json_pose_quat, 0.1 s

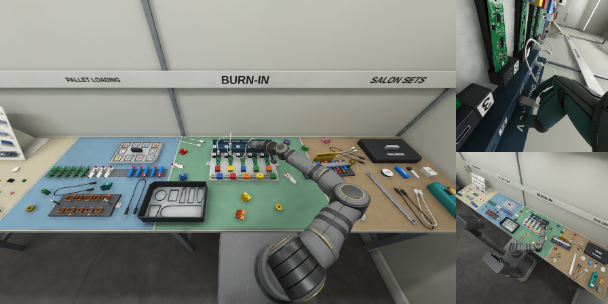R 659 5 68, 85 -1 -53, 9 99 12, 5, tips 13 26 90, 16 50 92, 6 38 53. Base. Head 0 48. Camera 18 158 698, 67 0 -74, 0 -100 0
{"arm": {"position": [0.659, 0.005, 0.068], "rotation": [0.482, 0.066, 0.873, 0.031], "gripper": 0.005, "thumb": [0.013, 0.026, 0.090], "index": [0.016, 0.050, 0.092], "middle": [0.006, 0.038, 0.053]}, "base": [0.000, 0.000, 0.000], "head": [0.000, 0.839]}

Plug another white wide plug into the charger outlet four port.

{"arm": {"position": [0.659, 0.004, 0.064], "rotation": [0.482, 0.089, 0.871, 0.028], "gripper": 0.000, "thumb": [0.017, 0.039, 0.084], "index": [0.018, 0.035, 0.084], "middle": [0.006, 0.037, 0.053]}}
